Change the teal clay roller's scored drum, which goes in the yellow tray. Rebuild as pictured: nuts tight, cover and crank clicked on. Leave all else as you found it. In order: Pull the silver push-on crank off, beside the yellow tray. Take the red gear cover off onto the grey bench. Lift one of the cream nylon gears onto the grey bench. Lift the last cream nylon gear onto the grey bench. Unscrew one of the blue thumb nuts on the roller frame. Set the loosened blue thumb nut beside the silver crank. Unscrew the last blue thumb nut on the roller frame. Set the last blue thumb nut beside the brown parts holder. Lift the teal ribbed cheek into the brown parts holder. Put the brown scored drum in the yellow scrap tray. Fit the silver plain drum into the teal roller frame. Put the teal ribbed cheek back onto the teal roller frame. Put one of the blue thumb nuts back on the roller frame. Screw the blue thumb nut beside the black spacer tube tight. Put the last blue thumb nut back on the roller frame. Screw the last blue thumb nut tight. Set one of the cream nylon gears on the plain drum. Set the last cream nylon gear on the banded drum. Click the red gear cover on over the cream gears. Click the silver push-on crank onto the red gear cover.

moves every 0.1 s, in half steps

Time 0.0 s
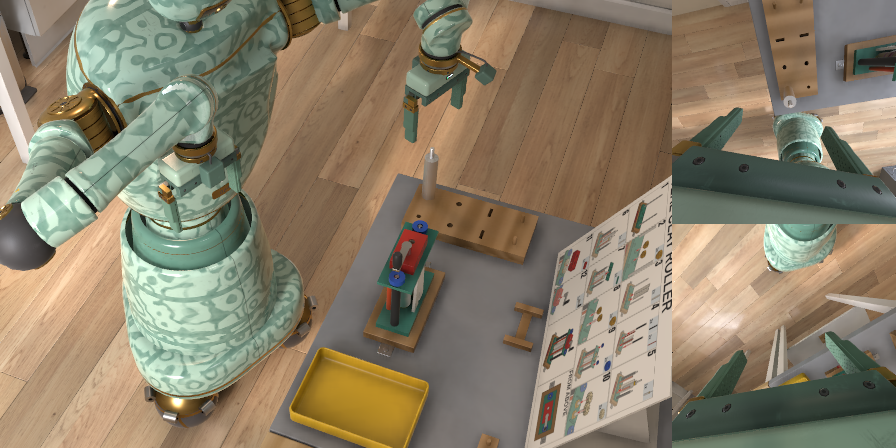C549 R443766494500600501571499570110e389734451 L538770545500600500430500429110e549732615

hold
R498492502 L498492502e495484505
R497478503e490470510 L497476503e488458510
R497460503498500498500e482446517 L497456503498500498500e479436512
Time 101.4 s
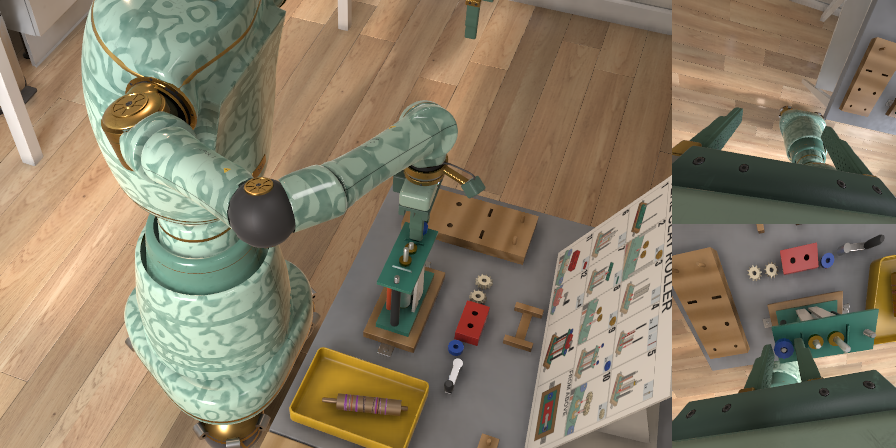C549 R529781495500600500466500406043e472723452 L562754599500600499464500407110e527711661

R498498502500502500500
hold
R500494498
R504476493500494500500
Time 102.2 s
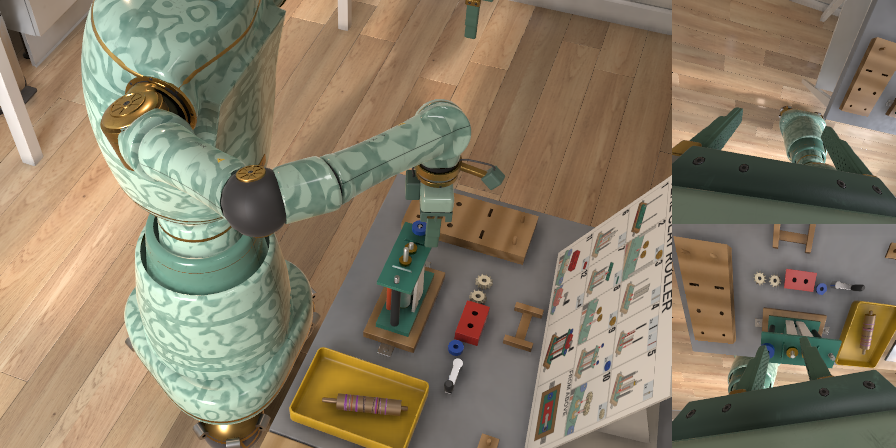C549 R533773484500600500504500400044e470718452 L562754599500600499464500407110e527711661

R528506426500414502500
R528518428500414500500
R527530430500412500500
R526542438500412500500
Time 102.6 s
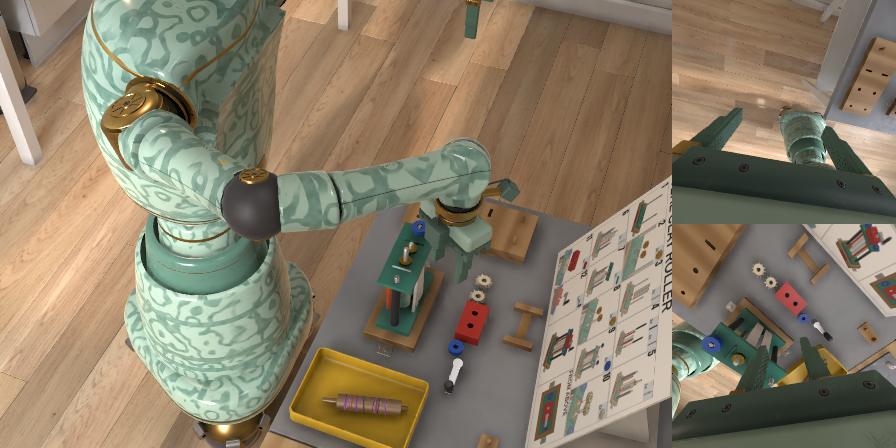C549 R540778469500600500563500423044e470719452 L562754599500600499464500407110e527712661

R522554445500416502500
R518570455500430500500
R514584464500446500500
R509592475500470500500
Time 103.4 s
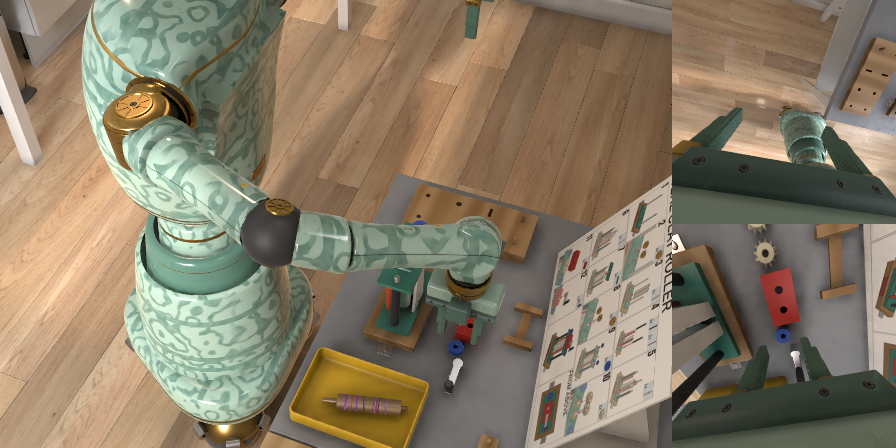C549 R544805458500600500592500461044e475734452 L562754599500600499464500407110e527711661

hold
hold
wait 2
R499528504
R499556504500498500500
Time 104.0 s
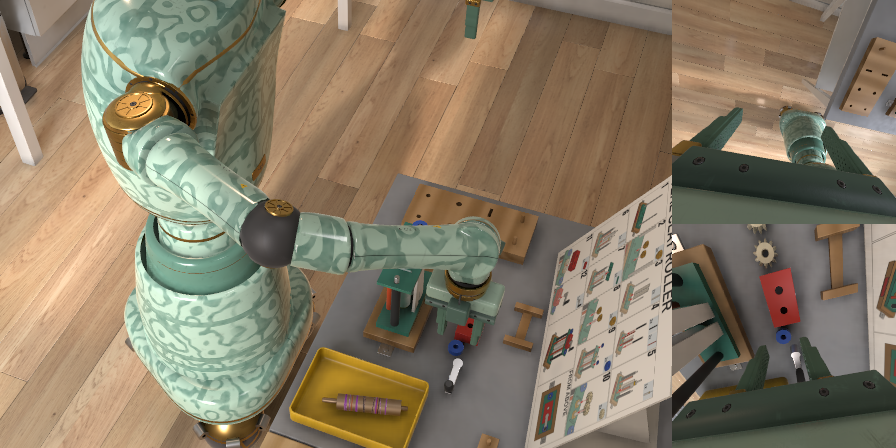C549 R544806458500600500592500461044e475736453 L562754599500600499464500407110e527711661

R499556504
R500538502
R498518502
hold
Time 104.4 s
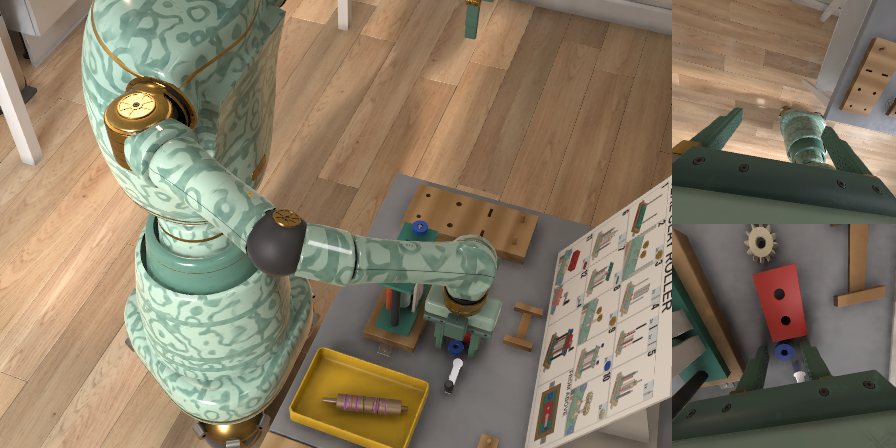C549 R544816459500600500592500462044e476741453 L562754599500600499464500407110e527711661

hold
hold
R500498500500500498471
hold
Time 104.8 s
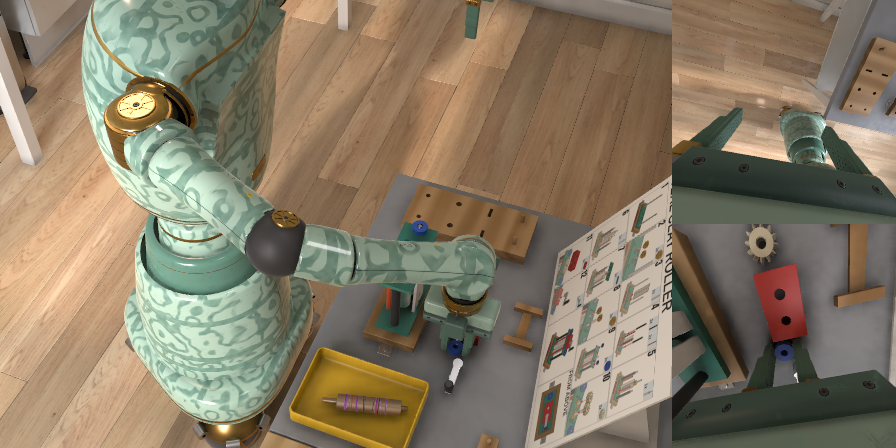C549 R544816459500600500592500461025e475741453 L562754599500600499464500407110e527711661

R500500500500500500500
hold
hold
hold
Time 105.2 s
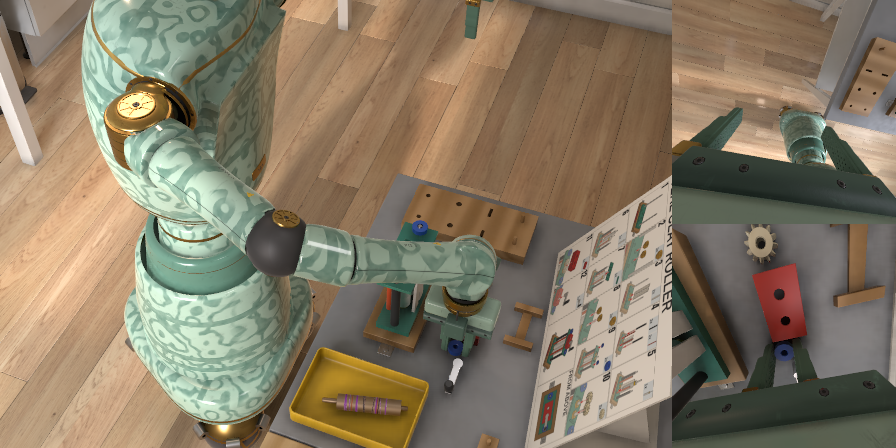C549 R544816459500600500592500461025e476741453 L562754599500600499464500407110e527711661

R498458500
R496416501
R489392504500496500500
R480392506500488502500
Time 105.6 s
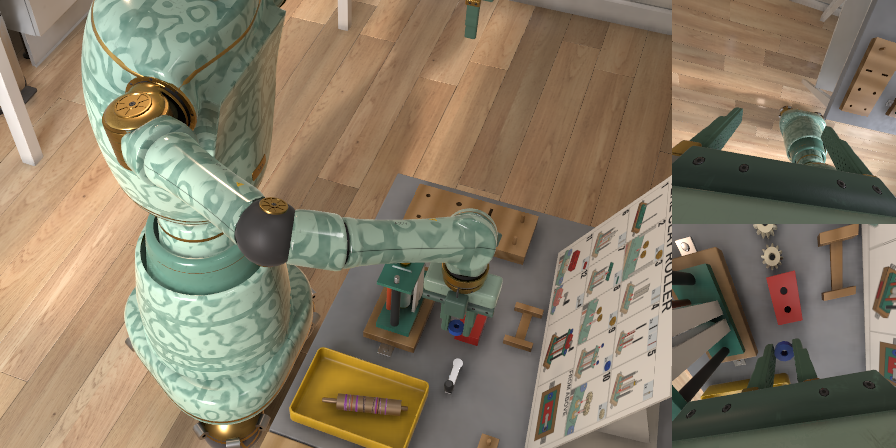C549 R543799460501600500593499464025e473733451 L562754599500600499464500407110e527711661

R472392508500464502500
R462396514500442502500
R446402521502432502500
R433414524502430502500
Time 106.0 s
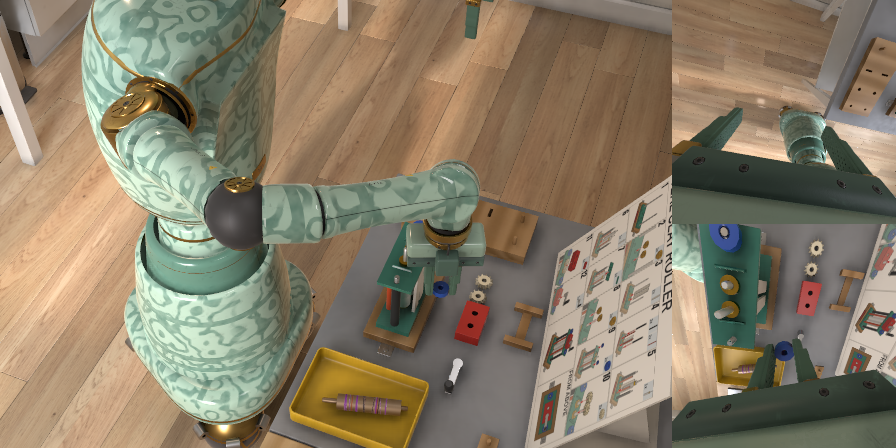C549 R533778463501600500600499506025e465719448 L562754599500600499464500407110e527711661

R422436528501432504500
R420462530501438504500
R440498524502460502500
R463526512502482502500
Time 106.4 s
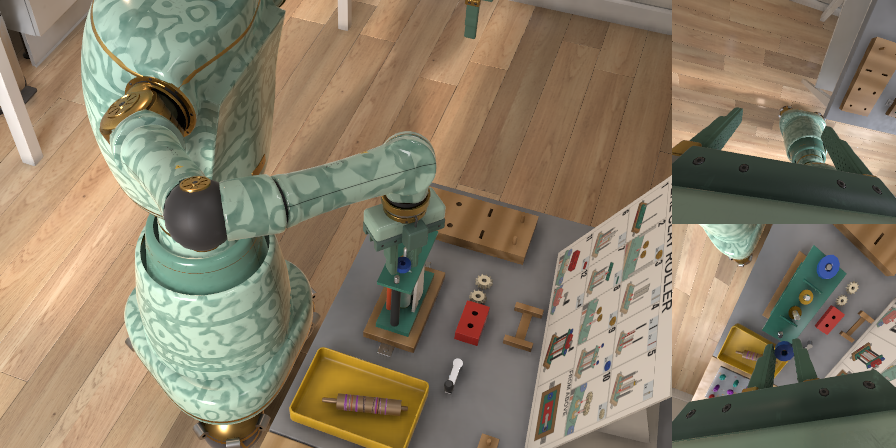C549 R519773469501600500591499541025e453713443 L561754599500600499464500407110e527711661

R483530504502492502500
R495518503
R498506502500500500500
hold
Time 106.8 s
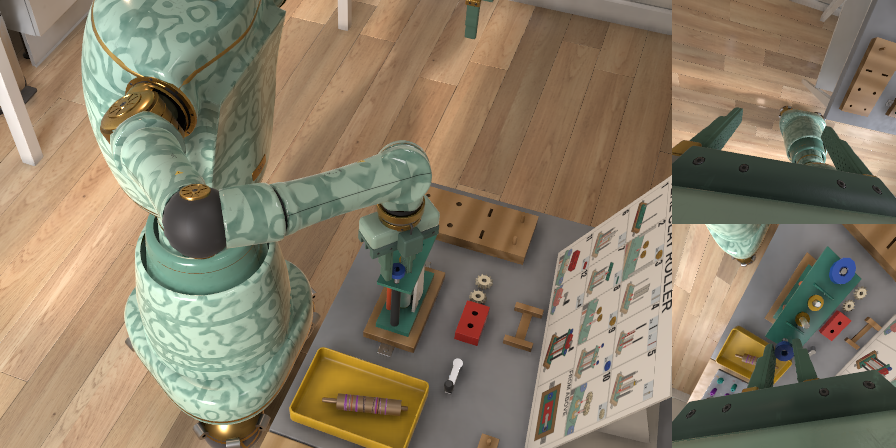C549 R518777469500600500590500543025e452716441 L562754599500600499464500407110e527711661

hold
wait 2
R502506502500516500500
R502512502498534500500
R502514502498560498500
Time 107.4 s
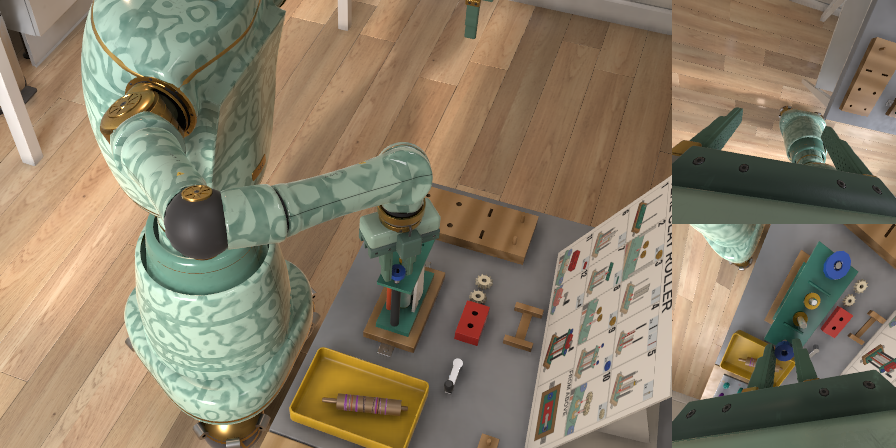C549 R518778469500600500595500531025e453716441 L562754599500600499464500407110e527711661

R500512502500582498500
R500510500500590498500
R500510500498586498500
R500506500498554498500
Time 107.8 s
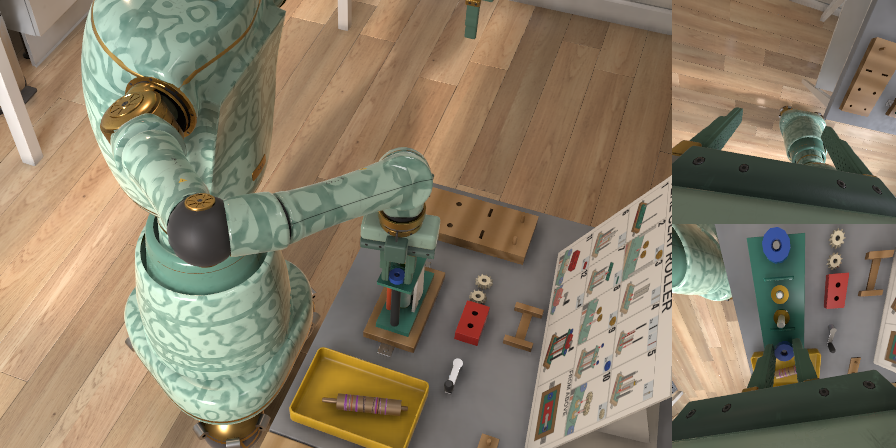C549 R519781469500600500597500477025e453720441 L562754599500600499464500407110e527711661

hold
hold
R498502500500500500500
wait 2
R498502500500502500520
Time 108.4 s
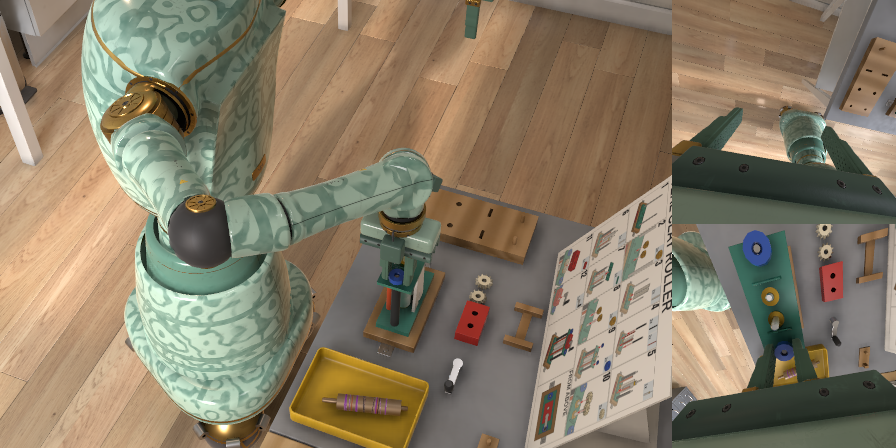C549 R519781469500600500592500462025e454720441 L562754599500600499464500407110e527711661

hold
hold
hold
R493496503
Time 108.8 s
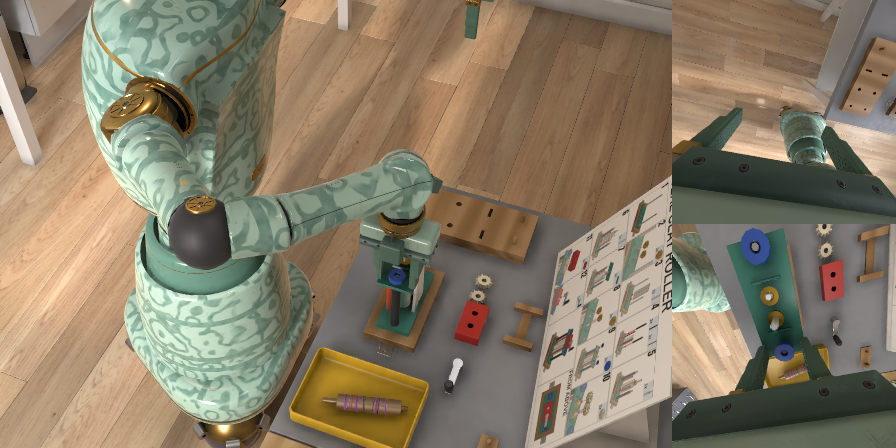C549 R519781469500600500592500461045e453720441 L562754599500600499464500407110e527712661

R485496505
R480496500
R480498488
R480498481
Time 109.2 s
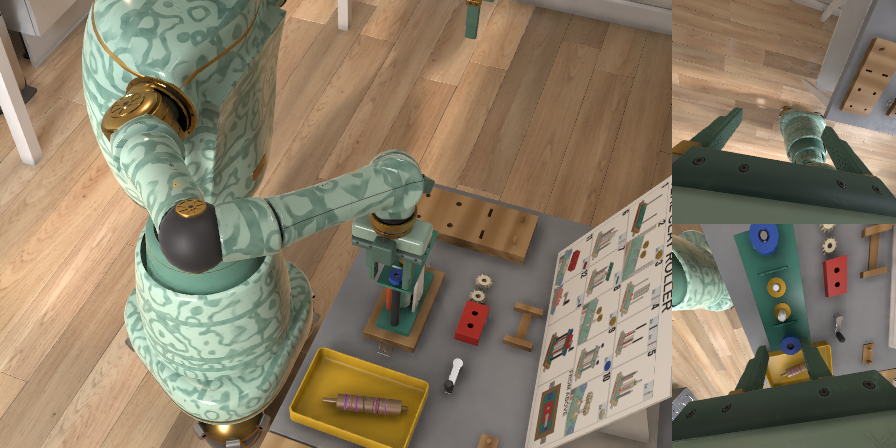C549 R515781468500600500592499461045e450720439 L562754599500600499464500407110e527711661

R470498485
R464498496
R461498512
R472498525
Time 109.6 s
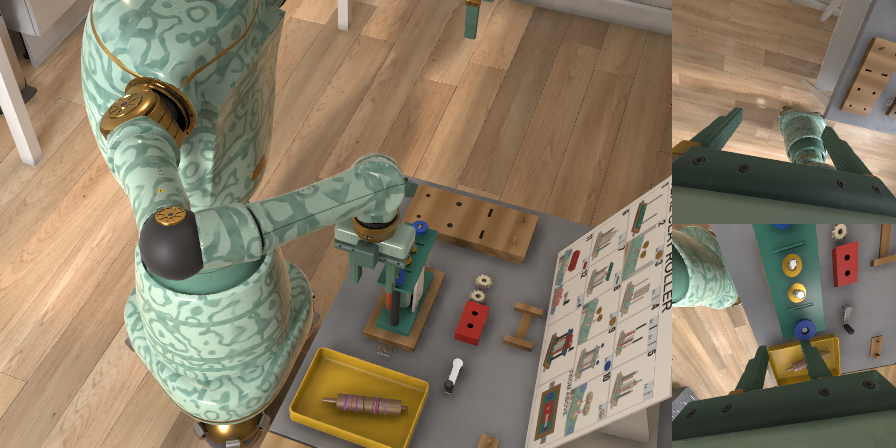C549 R509781467500600499592499460045e445721437 L561754598500600499464500407110e527711661

R489498530
R501498535
R511498535
R518498529
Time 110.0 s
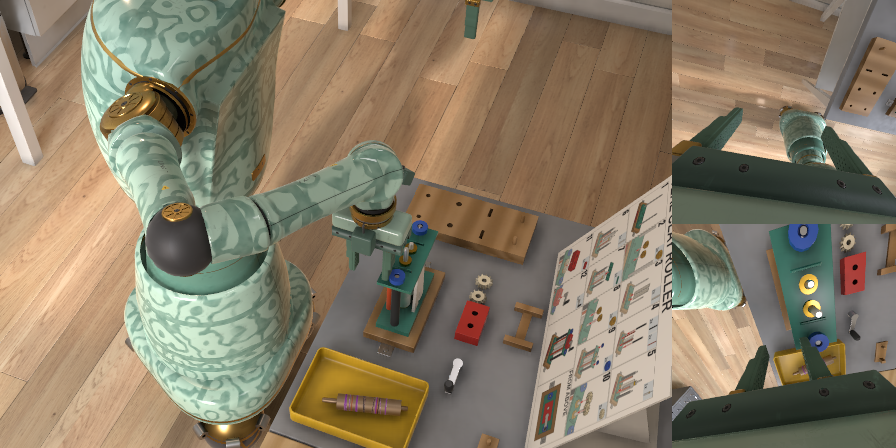C549 R508781473499600499592500461044e447720438 L561754599500600499464500407110e527711661

R522500523502498498500
R530500515
R534500503
R534500487
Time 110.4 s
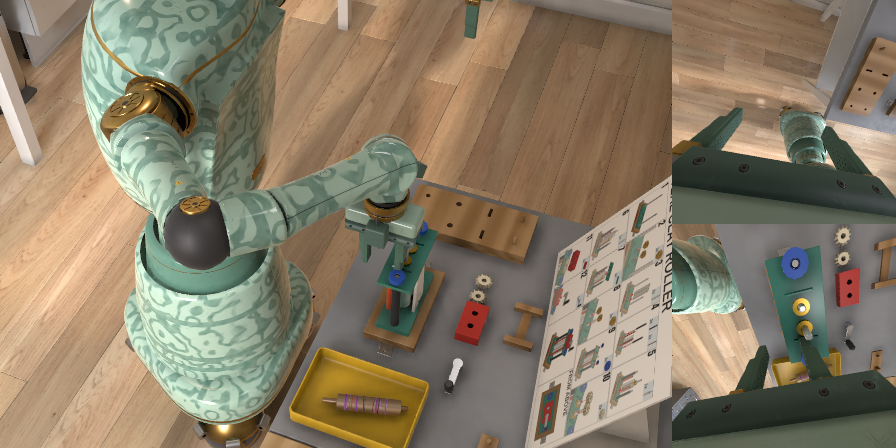C549 R513781477499600500592501461044e452720440 L561754599500600499464500407110e527711661

R525500477
R513498468
R499498465
R489498467
